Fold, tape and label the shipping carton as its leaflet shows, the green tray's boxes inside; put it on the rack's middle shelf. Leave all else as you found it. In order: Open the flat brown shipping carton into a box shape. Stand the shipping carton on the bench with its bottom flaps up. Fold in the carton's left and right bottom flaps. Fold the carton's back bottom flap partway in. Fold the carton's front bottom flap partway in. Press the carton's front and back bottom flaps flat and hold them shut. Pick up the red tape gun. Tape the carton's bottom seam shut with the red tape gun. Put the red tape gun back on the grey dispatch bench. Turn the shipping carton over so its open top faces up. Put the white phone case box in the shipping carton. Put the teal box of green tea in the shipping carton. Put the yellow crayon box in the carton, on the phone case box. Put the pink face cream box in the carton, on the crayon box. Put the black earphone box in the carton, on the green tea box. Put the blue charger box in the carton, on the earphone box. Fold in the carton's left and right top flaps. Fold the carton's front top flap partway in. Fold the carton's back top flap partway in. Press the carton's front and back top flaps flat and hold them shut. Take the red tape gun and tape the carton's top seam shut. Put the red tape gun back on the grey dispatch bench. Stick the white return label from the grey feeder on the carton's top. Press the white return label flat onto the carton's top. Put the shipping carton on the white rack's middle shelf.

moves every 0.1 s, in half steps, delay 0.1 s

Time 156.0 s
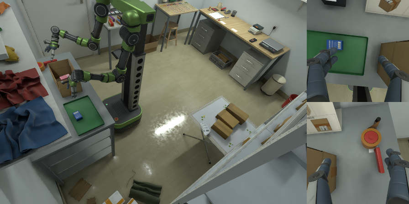C550 R293787589453582466442500581126t500425645i512574646m488574647e394760622 L375787478476595480440502580098t500558645i512443647m488443647e467762520

L547592408513496483500
L548592405515496482500
L548592405518496482500
L545588410521496483500
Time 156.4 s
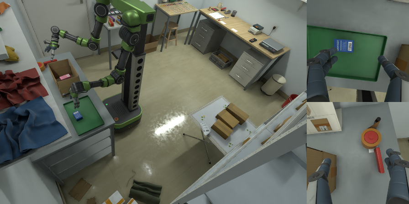C550 R293787589453582466442500581126t500425645i512574646m488574647e394760622 L382802464486598486438502579098t500558645i512443647m488443647e465760514

L535564435516498488500
hold
L510512488503500497500
hold
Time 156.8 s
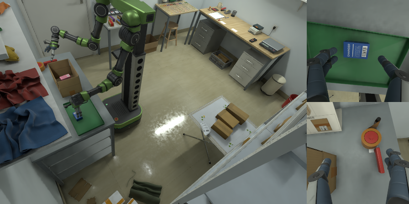C550 R293787588453582467442500581126t500425645i512574646m488574647e394760622 L388814452493600496437499578098t500558645i512443647m488443647e461757505

hold
hold
L502540500
L506574501
